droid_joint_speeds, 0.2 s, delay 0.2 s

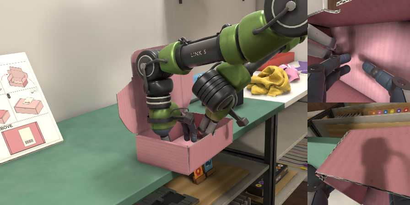R joints -49 24 35 -46 -109 -12, 447 -34 850, 39 -45 -81, 28 89 -36, 13, tips 0 -16 143, 12 16 144, -12 14 143. L joints -10 12 64 -4 -80 -94, 480 77 844, -20 -56 -80, 16 79 -59, 21, tips 0 15 143, 12 -23 147, -12 -22 147. Torso joints 798. Base. Camera 112 851 1189, 49 -83 -26, -87 -49 -6

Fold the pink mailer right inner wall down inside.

[0.00, 0.01, -0.01, 0.00, 0.00, 0.00, 1.00, 0.000, 0.007, -0.006, 0.000, 0.000, 0.000, 0.000, -0.016, -0.003, 0.00, 0.00, -0.01, 0.00, 0.00, 0.00, 0.50, 0.000, 0.000, 0.000, 0.000, 0.000, 0.000, 0.000, 0.000, 0.000, 0.000, 0.000, 0.000, 0.00]
